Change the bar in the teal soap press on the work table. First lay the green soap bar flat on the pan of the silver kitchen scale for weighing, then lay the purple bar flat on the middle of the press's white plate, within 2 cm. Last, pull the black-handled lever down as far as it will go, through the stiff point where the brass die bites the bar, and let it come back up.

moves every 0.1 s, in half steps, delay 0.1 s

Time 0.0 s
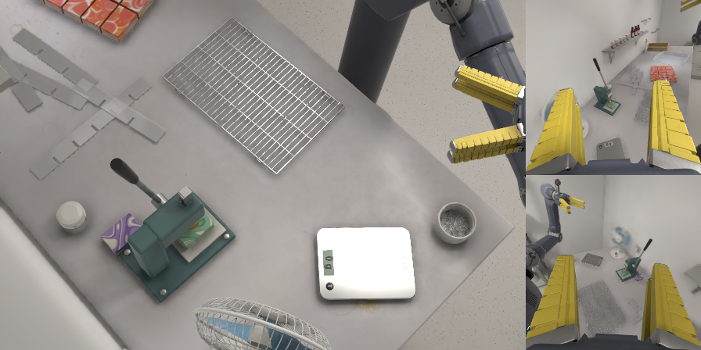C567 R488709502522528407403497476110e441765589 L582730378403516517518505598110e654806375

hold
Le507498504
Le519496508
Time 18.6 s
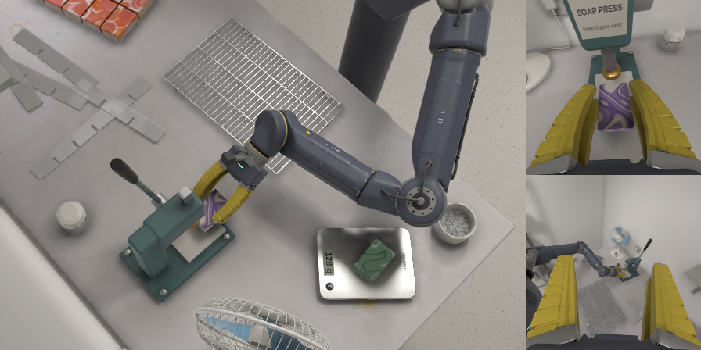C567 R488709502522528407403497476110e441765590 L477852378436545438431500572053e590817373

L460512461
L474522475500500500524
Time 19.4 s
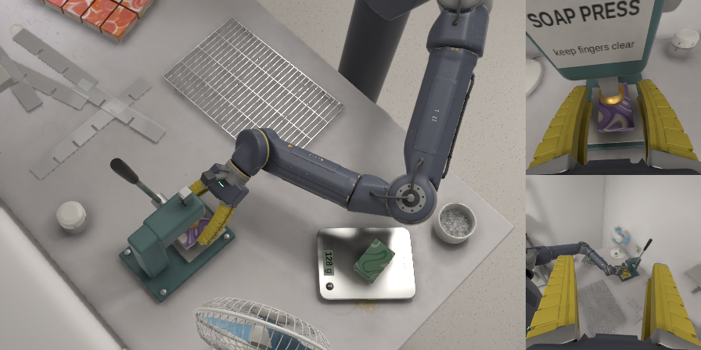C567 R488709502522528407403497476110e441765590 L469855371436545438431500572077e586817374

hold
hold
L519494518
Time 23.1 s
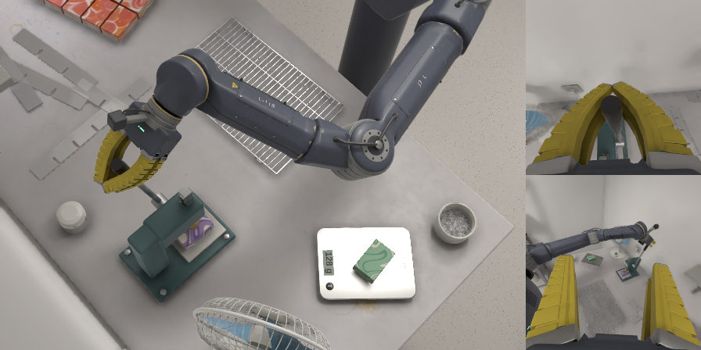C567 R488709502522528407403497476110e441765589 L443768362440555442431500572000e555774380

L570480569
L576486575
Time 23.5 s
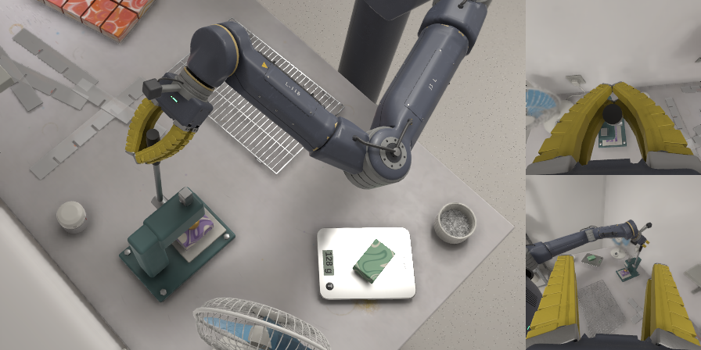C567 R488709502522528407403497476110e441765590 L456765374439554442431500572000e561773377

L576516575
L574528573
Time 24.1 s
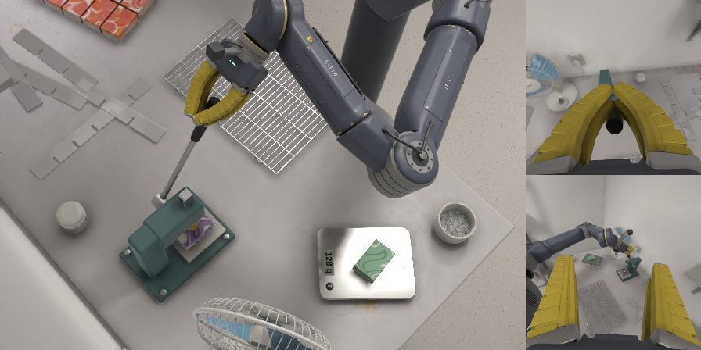C567 R488709502522528407403497476110e441765589 L481775398439553442431500572000e573769372

L553580552
L545588546
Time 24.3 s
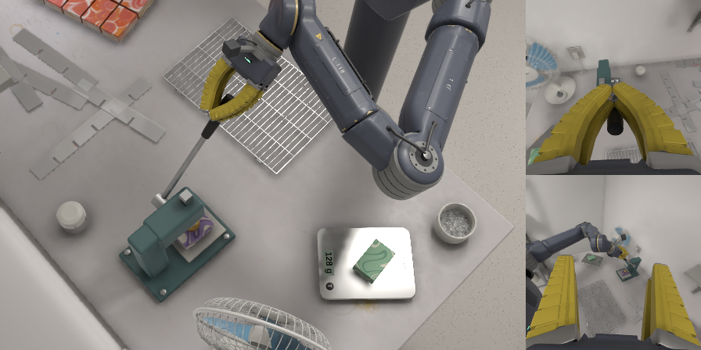C567 R488709502522528407403497476110e441765590 L487783404439554442431500572000e574770371

L539592541e494534500
L531590531
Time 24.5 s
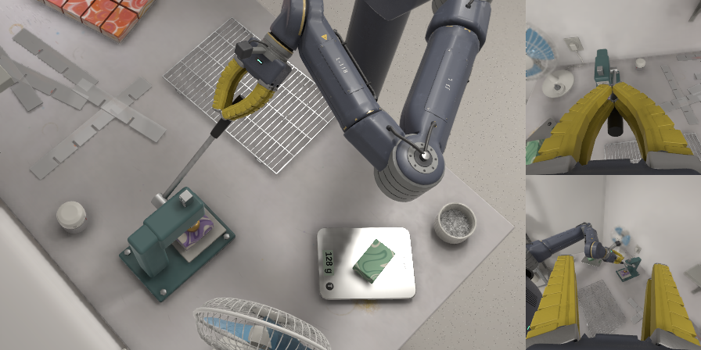C567 R488709502522528407403497476110e441765590 L491792408439554442431500572000e573773371

L523582525
L516568516
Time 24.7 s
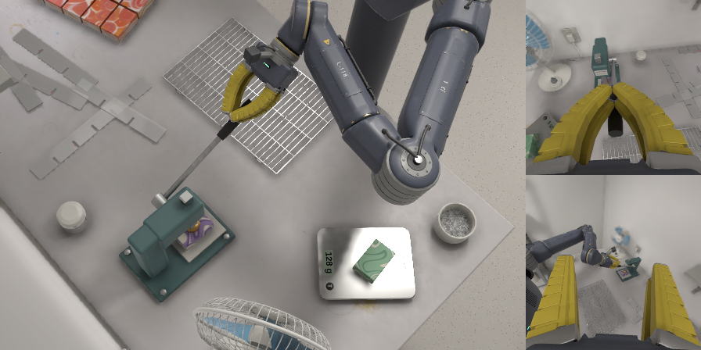C567 R488709502522528407403497476110e441765590 L494799411439554442431500572000e573775371

L511556512
L508546506
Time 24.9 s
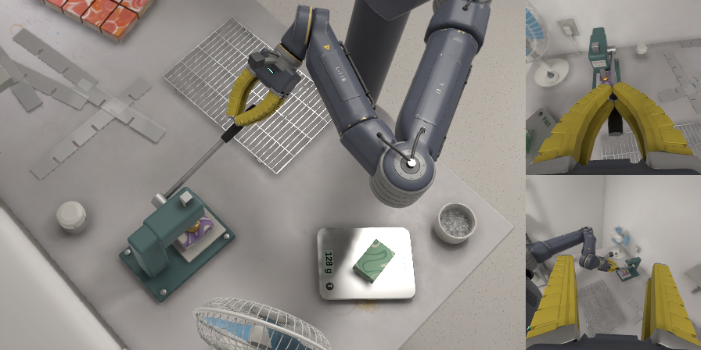C567 R488709502522528407403497476110e441765590 L496806413439554442431500572000e572779371

L506542505
L505528504
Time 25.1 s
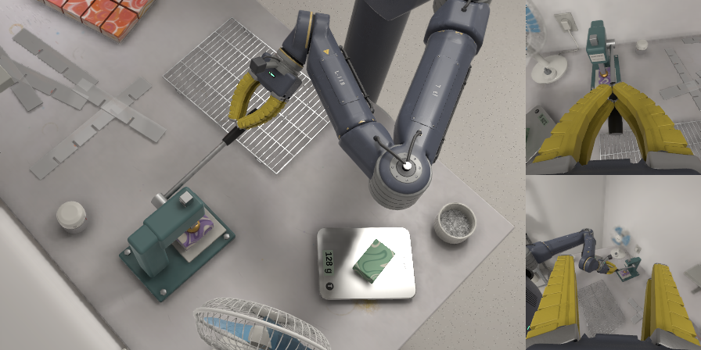C567 R488709502522528407403497476110e441765590 L497812413439554442431500572000e572784372

hold
hold
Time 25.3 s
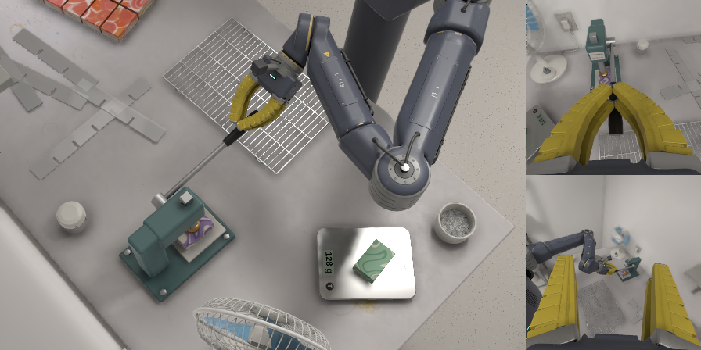C567 R488709502522528407403497476110e441765590 L497812413439553441430500572000e572784372

L498490499
L494458495
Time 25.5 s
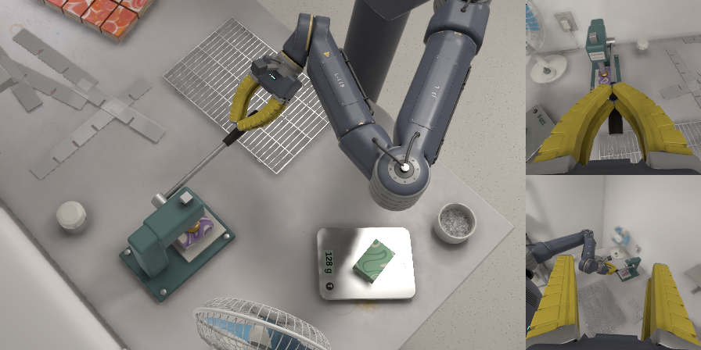C567 R489709502522528407403497476110e441765590 L497812413439553441430500572000e572783371

L483424486e504456498
L474402475
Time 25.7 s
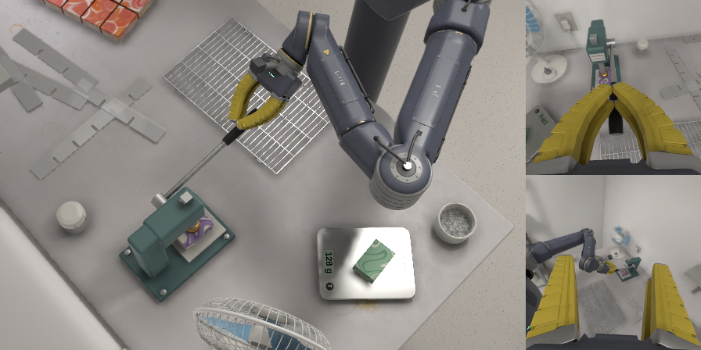C567 R488709502522528407403497476110e441765590 L496809413440555442431500572000e572780371

L467398467
L461402462
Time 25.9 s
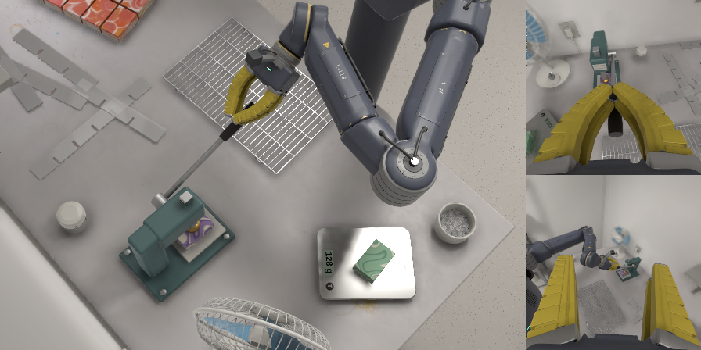C567 R488709502522528407403497476110e441765590 L493796410440555442430500572000e573772371

L454410456
L448416450
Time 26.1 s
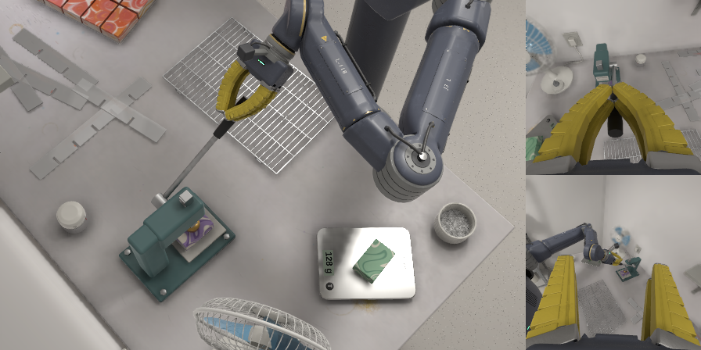C567 R488709502522528407403497476110e441765590 L488786406440555442430500572000e573769371

L444424445e485502506
L438432440
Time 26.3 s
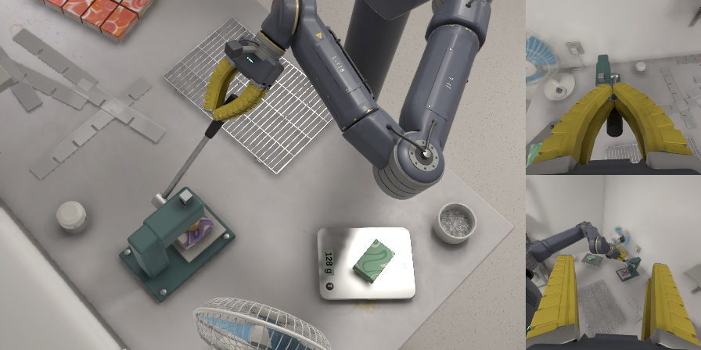C567 R488709502522528407403497476110e441765590 L483777400440555442430500572000e572768372

L432446435
L428458431
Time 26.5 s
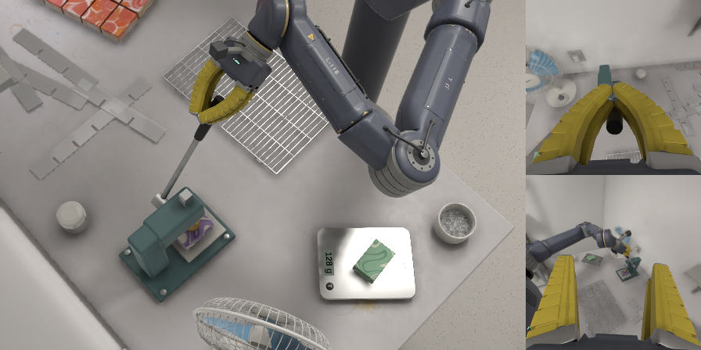C567 R488709502522528407403497476110e441765590 L476770394440556442430500572000e569769373

L424470425
L423480424
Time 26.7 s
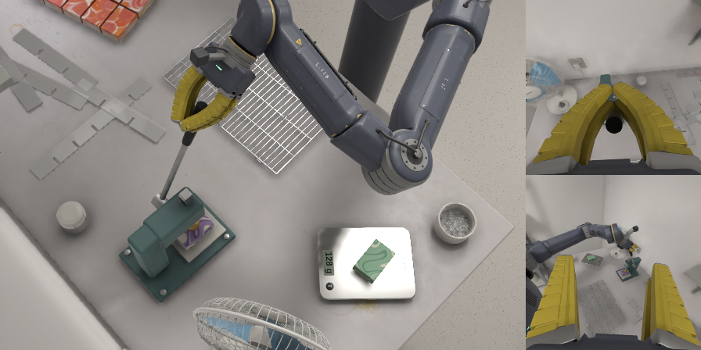C567 R489709502522528407403497476110e441765590 L468766386440556442430500572000e566770375

L420494424
L420504424
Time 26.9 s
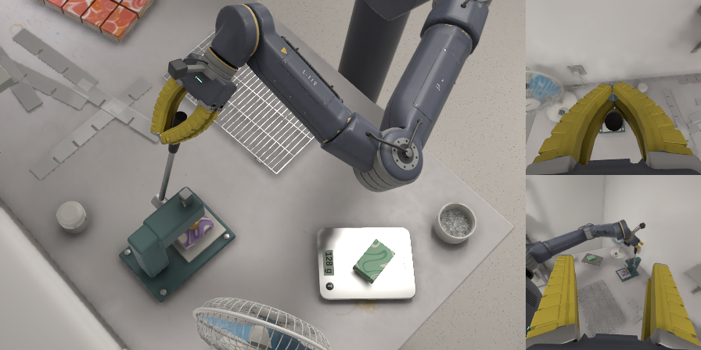C567 R488709502522528407403497476110e441765590 L460764378440556442430500572000e561772377

L424512428
L432518435
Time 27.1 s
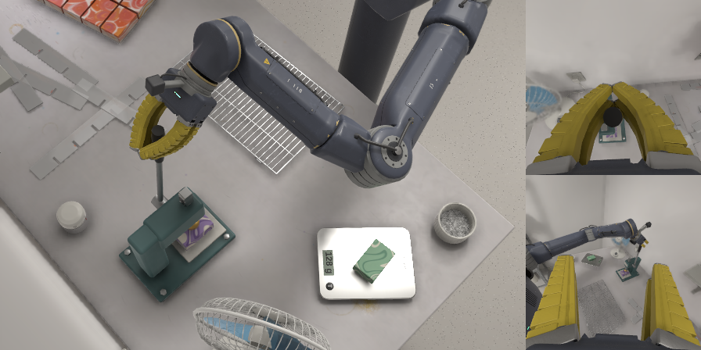C567 R488709502522528407403497476110e441765590 L451765370440556442430500572000e557773379

L448520450
L462518465497500503540
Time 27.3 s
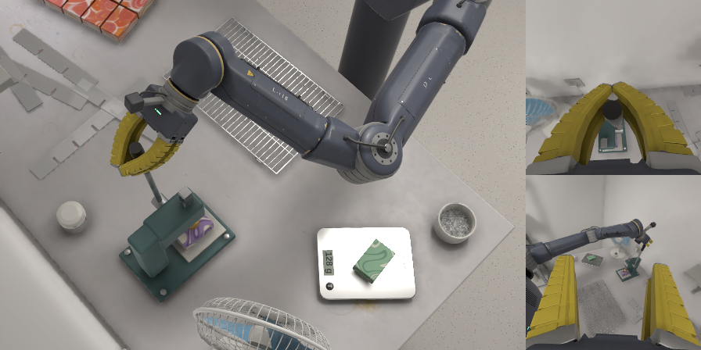C567 R488709502522528407403497476110e441765590 L446766365440556442430500572000e555773380

L481510482497500503540
L494506495497500500540
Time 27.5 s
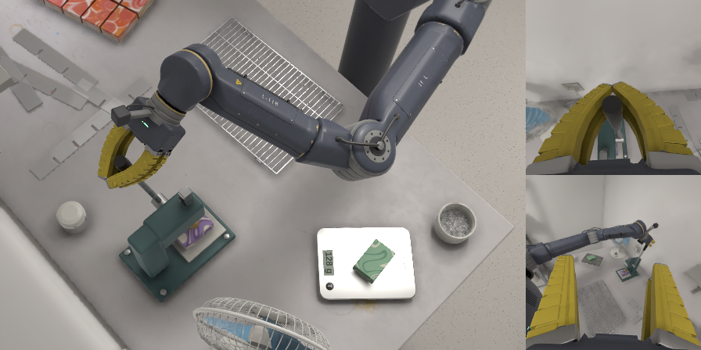C567 R488709502522528407403497476110e441765590 L441768360440555442430499572000e553774382

L500502500497500500540
L499502502500500500535
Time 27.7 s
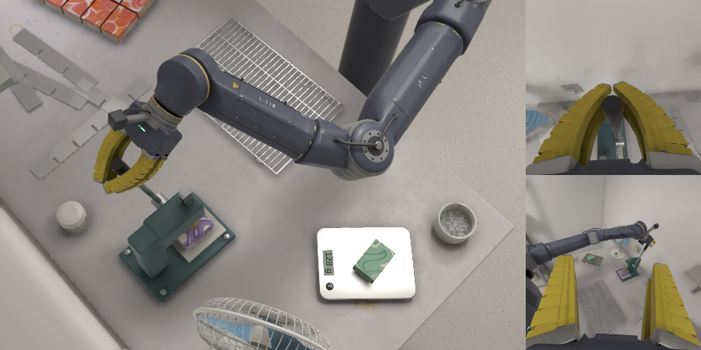C567 R488709502522528407403497476110e441765590 L441768360440555442430500572016e553775382

hold
hold
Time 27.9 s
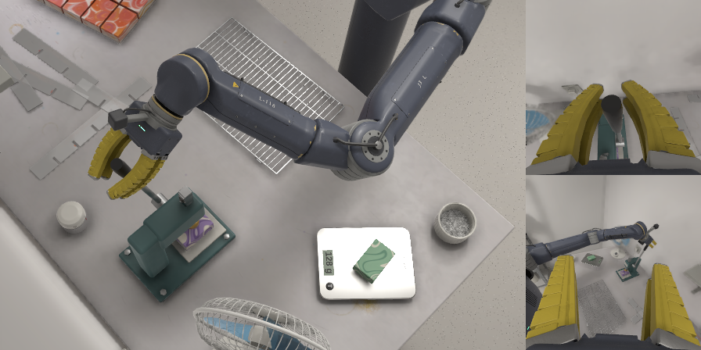C567 R488709502522528407403497476110e441765590 L441768360440555442430500572036e553775382

hold
hold
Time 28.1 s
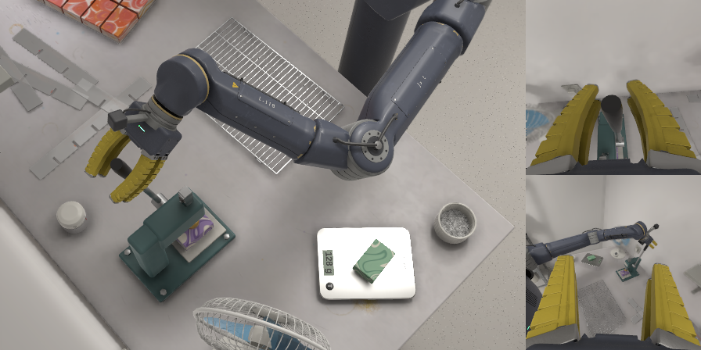C567 R488709502522528407403497476110e441765590 L441768360440555442430500572045e553775382

hold
L512488513500500500540
L528476526500500500540
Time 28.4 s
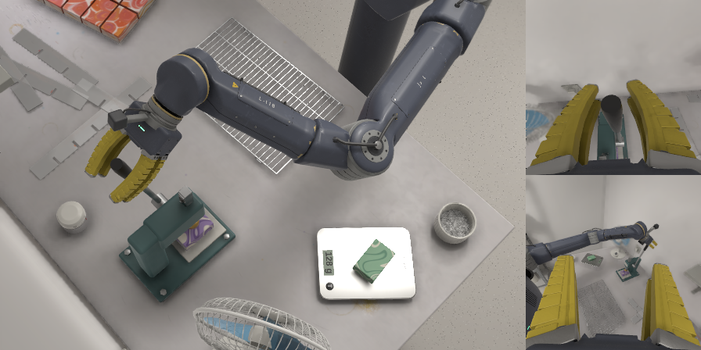C567 R488709502522528407403497476110e441765590 L442768361440555442431500572045e553774381

L541462538500500500540
L546458544500500500540
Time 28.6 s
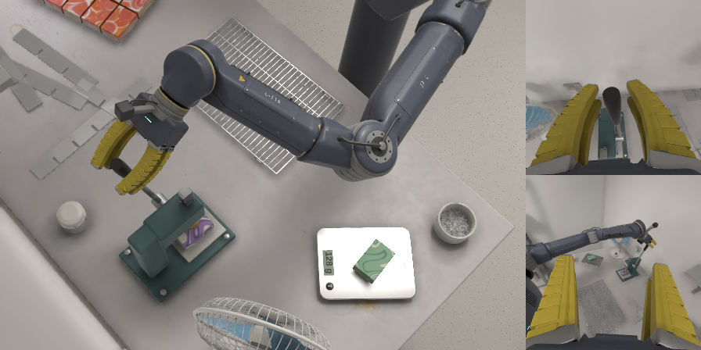C567 R489709502522528407403497476110e441765590 L446764365439554442431500572051e555773380

L548456548500500500540
L547456547500500500540
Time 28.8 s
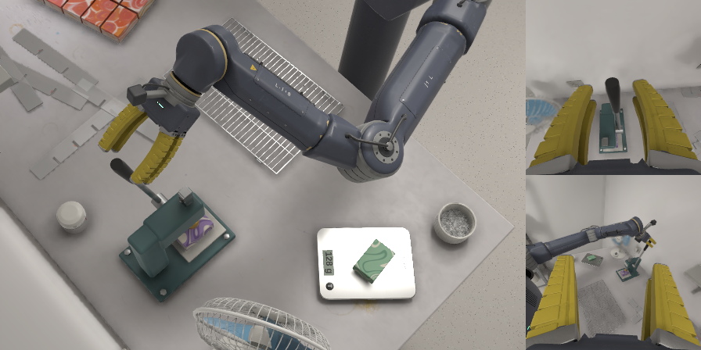C567 R488709502522528407403497476110e441765590 L451759370439554442431500572077e558770379

L540464536501500498533
L528476526
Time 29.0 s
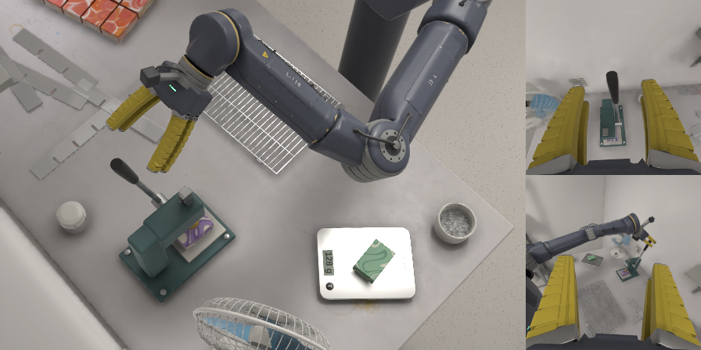C567 R488709502522528407403497476110e441765590 L455756374439554442431500572090e558769378

L514488514
hold
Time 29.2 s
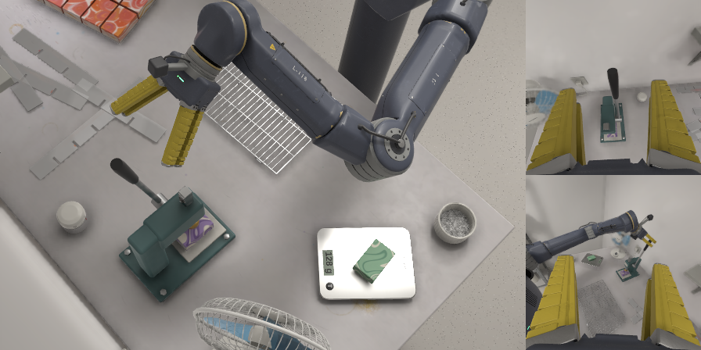C567 R488709502522528407403497476110e441765590 L458753376439554442431500572110e560766378

L500500500
hold
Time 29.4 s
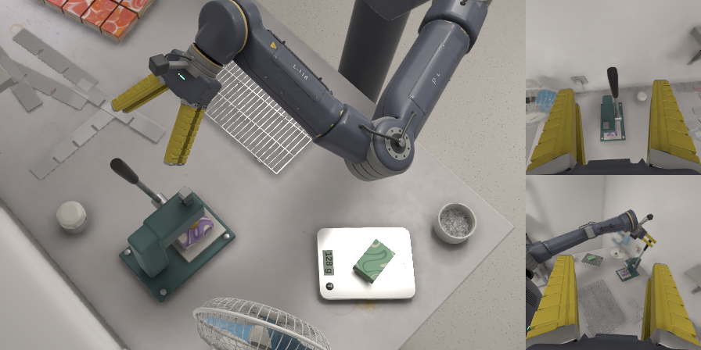C567 R488709502522528407403497476110e441765590 L458753376439555442431500572110e560766378

hold
hold
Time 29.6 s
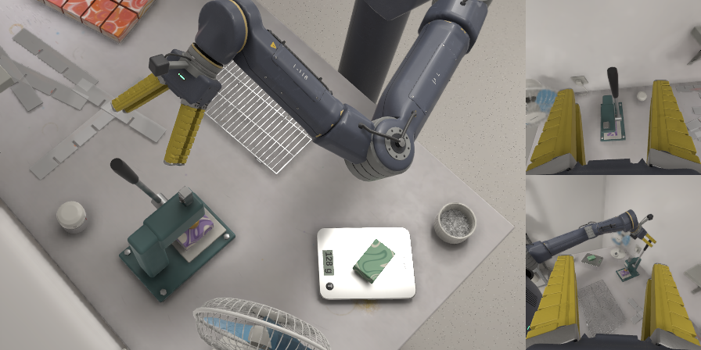C567 R488709502522528407403497476110e441765590 L458753376439555442431500572110e560766378

hold
hold
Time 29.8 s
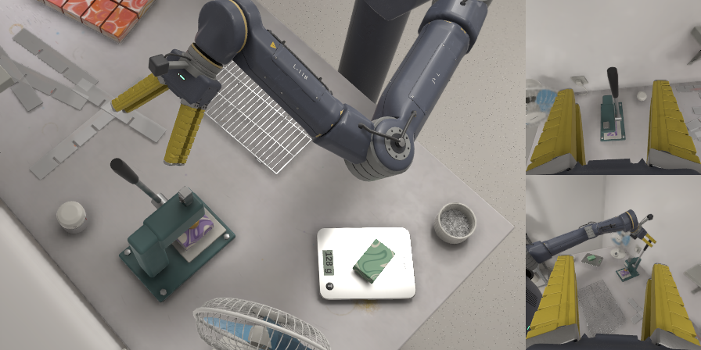C567 R488709502522528407403497476110e441765590 L458753376440555442431500572110e560766378

hold
hold
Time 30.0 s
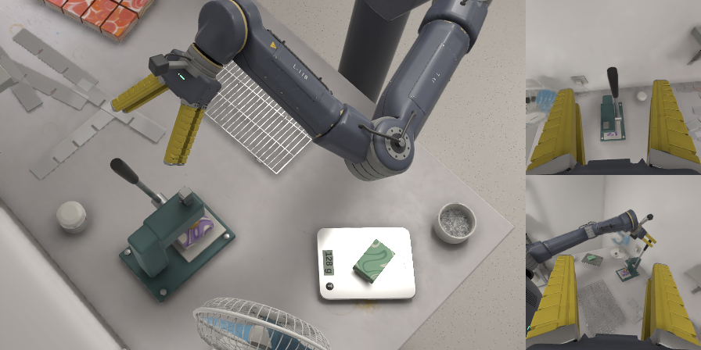C567 R488709502522528407403497476110e441765590 L458753376440555442431500572110e560766378

done
